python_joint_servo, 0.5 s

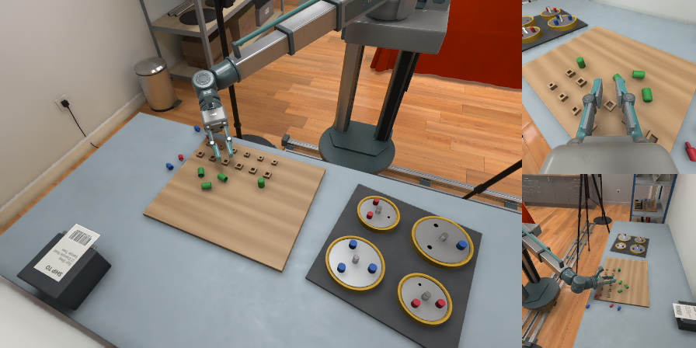R joints 31 82 175 176 70 -70 89, 897 -274 63, 70 61 -38, 66 -75 0, 22. Torso joints 628. Base. Camera 1369 97 633, -58 -32 -75, -41 91 -7
arm.servo_j([0.541, 1.423, 0.175, 0.176, 1.214, -1.226, 1.546])
arm.gripper.move(0.022)
torso.move(0.628)
base.move(0.000, 0.000, 0.000)

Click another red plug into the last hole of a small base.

arm.servo_j([0.663, 1.434, 0.221, 0.221, 1.160, -1.391, 1.500])
